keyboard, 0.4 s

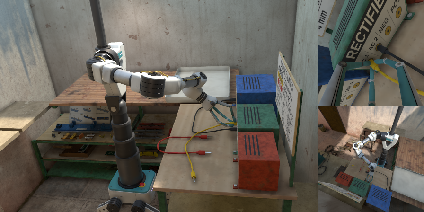R 312 808 1391, 72 67 -18, -65 74 16, 14, tips 0 -7 196, 14 11 199, -12 11 199. Base. Camera 867, -5 43 90, 99 11 0

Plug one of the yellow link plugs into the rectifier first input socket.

> a2 f1 w1 z16 thumb -1 3 -2 index 2 -2 1 middle -2 -2 1
